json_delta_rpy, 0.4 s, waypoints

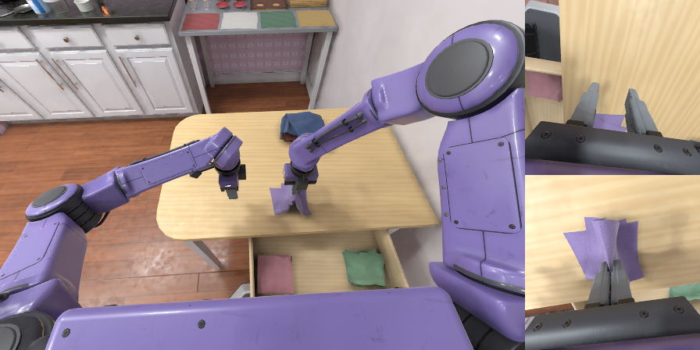R 456 -134 884, 0 0 -100, -2 -100 0, 6. L 450 71 918, 1 0 -100, 100 -1 1, 41. Base. Head -3 58. Camera 119 -4 1523, 53 -3 -85, -5 -100 0

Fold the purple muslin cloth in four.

{"right": {"position": {"x": 0.2, "y": -0.1, "z": -34.5}, "grip": 0.05}, "left": {"position": {"x": 0.4, "y": 0.0, "z": -0.4}}}
